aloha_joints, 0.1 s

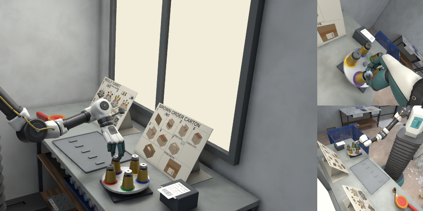R joints 23 23 74 -16 -100 91, 438 -515 133, 1 0 -100, -23 -97 0, 19, tips 11 30 124, 25 62 125, 6 66 126, -11 43 56, -22 42 51. Torso joints 438. Base. Camera -596 -1408 827, 79 52 -31, 57 -82 7
[0.395, 0.409, 1.289, -0.273, -1.744, 1.593, 0.20, 0.011, 0.030, 0.124, 0.025, 0.062, 0.125, 0.006, 0.066, 0.126, -0.011, 0.043, 0.056, -0.022, 0.042, 0.051, 0.438, 0.000, 0.000, 0.000]

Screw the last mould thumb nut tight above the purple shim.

[0.588, 0.378, 0.999, -0.282, -1.894, 1.949, 0.04, 0.024, 0.058, 0.113, 0.022, 0.049, 0.120, 0.005, 0.047, 0.117, -0.010, 0.043, 0.056, -0.021, 0.041, 0.052, 0.438, 0.000, 0.000, 0.000]
